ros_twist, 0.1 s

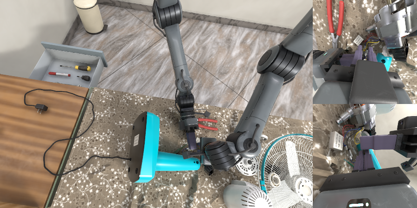R 390 -13 804, 94 22 -26, 26 7 96, 5. L 393 24 810, -24 7 -97, 97 4 -24, 19. Base. Camera 506 -211 1476, -41 3 -91, -8 99 7

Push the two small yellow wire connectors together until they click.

right_twist: {linear: {x: 0.000, y: 0.000, z: 0.000}, angular: {x: 0.00, y: 0.00, z: 0.00}}
right_gripper: {position: 0.000}
left_twist: {linear: {x: 0.000, y: 0.000, z: 0.000}, angular: {x: 0.00, y: 0.00, z: 0.00}}
left_gripper: {position: 0.020}
cmd_vel: {linear: {x: 0.000, y: 0.000}, angular: {z: 0.00}}
